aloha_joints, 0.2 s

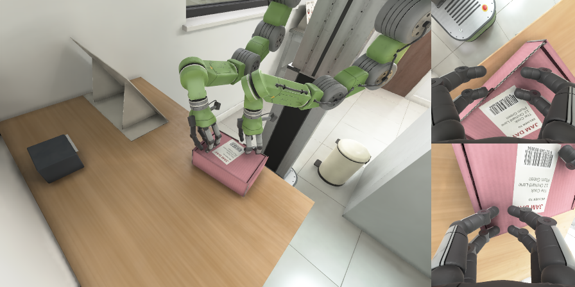R joints -3 14 38 55 152 132 49, 578 -87 98, 0 34 -94, -2 94 34, 12, tips 18 -13 146, 18 15 147, -18 15 147, -18 -14 146. L joints -30 -5 57 54 114 149 18, 448 10 78, -6 14 -99, 63 77 7, 46, tips 18 31 131, 18 -31 131, -18 -31 131, -18 26 129. Torso joints 733. Base. Camera 963 219 619, -57 -40 -72, -66 74 11
[-0.522, -0.087, 0.998, 0.937, 1.987, 2.595, 0.321, 0.37, 0.018, 0.031, 0.131, 0.018, -0.031, 0.131, -0.018, -0.031, 0.131, -0.018, 0.026, 0.129, -0.052, 0.248, 0.661, 0.953, 2.655, 2.301, 0.859, 0.10, 0.018, -0.013, 0.146, 0.018, 0.015, 0.147, -0.018, 0.015, 0.147, -0.018, -0.014, 0.146, 0.733, 0.000, 0.000, 0.000]

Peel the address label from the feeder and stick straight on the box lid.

[-0.522, -0.083, 1.007, 0.925, 1.982, 2.602, 0.307, 0.36, 0.018, 0.031, 0.131, 0.018, -0.031, 0.131, -0.018, -0.030, 0.131, -0.018, 0.029, 0.130, -0.054, 0.247, 0.636, 0.953, 2.682, 2.269, 0.880, 0.15, 0.019, -0.020, 0.149, 0.018, 0.015, 0.147, -0.018, 0.015, 0.147, -0.018, -0.022, 0.149, 0.732, 0.000, 0.000, 0.000]
